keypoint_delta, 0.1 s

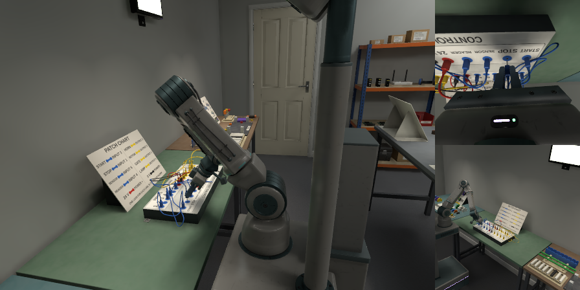R -148 547 985, -58 81 8, -14 0 -99, 11. Base. Camera 639, -1 32 95, 100 5 0

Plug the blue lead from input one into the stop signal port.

R499506500499500488502500510 B500500500
